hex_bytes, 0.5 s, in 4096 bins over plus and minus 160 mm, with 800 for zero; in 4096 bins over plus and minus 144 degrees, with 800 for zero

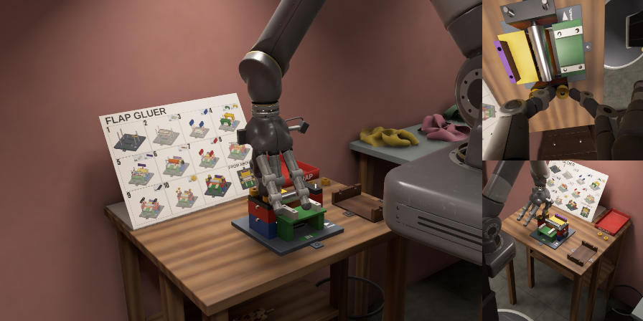R 42 424 1041, 0 100 0, 35 0 -94, 23, tips 0 -24 176, 30 124 157, 0 22 178, -30 125 157. Base. Camera 547, -1 32 95, 100 4 0

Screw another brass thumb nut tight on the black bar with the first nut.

7FB8027FA7FE7FCA85F938008BE7B580078885E8006DA7818007AC849800800800
